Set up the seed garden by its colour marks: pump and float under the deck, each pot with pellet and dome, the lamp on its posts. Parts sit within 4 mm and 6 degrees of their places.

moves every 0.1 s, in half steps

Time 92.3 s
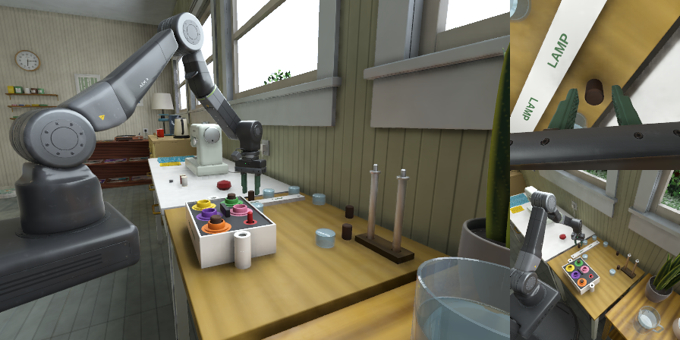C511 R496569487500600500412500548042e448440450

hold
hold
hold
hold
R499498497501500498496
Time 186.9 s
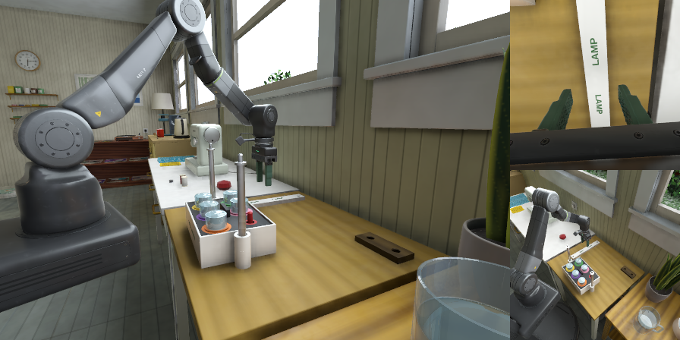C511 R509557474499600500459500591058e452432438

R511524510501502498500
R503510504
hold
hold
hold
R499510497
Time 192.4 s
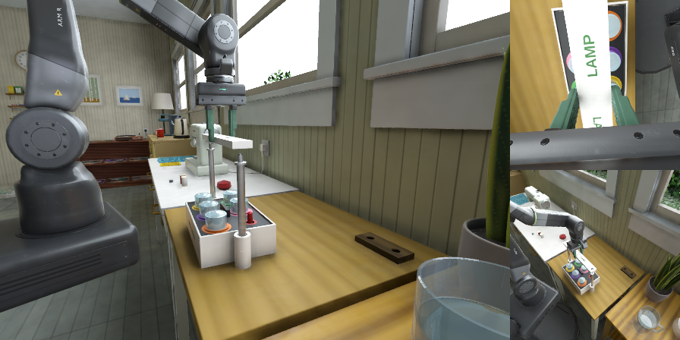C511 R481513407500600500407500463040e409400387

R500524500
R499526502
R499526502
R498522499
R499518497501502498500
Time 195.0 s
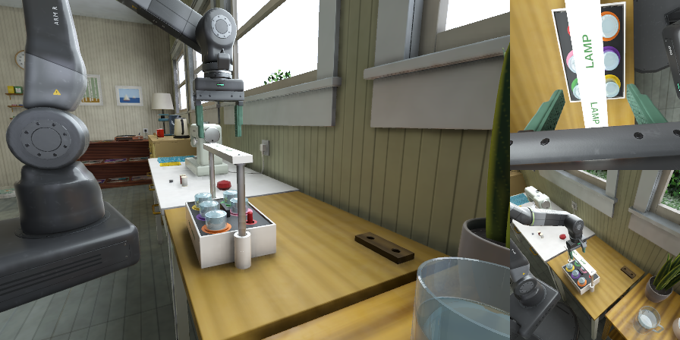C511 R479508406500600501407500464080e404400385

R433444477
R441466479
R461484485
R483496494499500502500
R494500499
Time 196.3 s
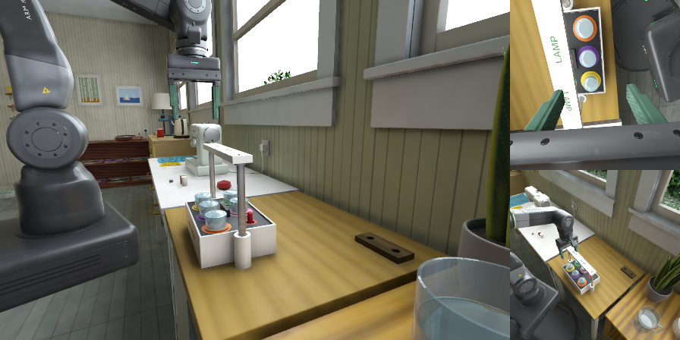C511 R467499402500600500407500464080e388400376

hold
hold
hold
hold
hold
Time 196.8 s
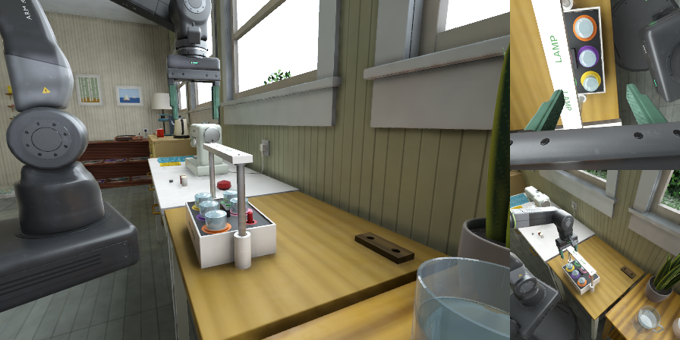C511 R467499402500600500407500464080e388400376

hold
hold
hold
hold
hold
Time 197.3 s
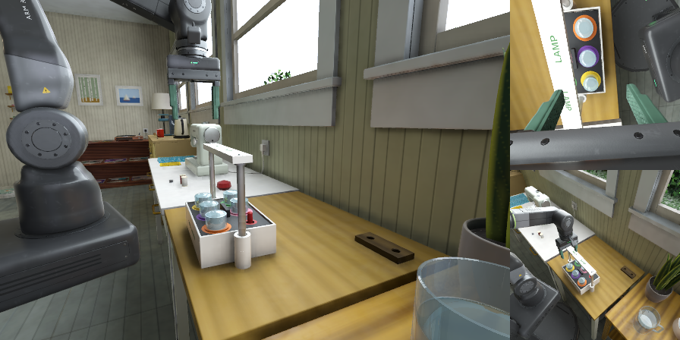C511 R467499402500600500407500464080e388400376

done
